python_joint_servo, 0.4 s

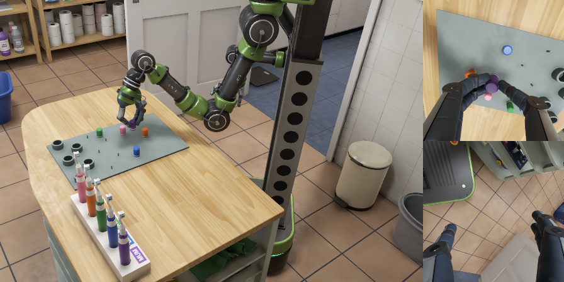R joints 0 -48 138 0 -109 0, 184 -220 760, 37 0 -93, 93 0 37, 126, tips 0 -75 146, 12 74 147, -12 74 147. L joints 12 12 123 -22 -104 -153, 494 344 939, -3 -5 -100, 63 77 -6, 13, tips 0 15 145, 12 -14 146, -12 -16 147. Torso joints 566. Base. Camera 103 1579 1806, 6 -80 -59, -99 -12 6
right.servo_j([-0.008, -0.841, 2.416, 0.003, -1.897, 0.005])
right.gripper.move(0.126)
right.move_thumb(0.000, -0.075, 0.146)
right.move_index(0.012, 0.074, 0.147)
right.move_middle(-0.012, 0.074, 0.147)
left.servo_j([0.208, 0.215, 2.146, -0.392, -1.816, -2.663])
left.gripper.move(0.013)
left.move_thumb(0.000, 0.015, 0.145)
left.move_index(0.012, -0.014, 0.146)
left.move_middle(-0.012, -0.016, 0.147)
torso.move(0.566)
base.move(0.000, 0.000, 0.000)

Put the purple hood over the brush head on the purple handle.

right.servo_j([-0.009, -0.841, 2.416, 0.003, -1.898, 0.006])
left.servo_j([0.462, 0.327, 2.139, -0.336, -1.883, -2.790])
left.gripper.move(0.001)
left.move_thumb(0.000, -0.001, 0.138)
left.move_index(0.012, -0.002, 0.141)
left.move_middle(-0.012, -0.001, 0.141)
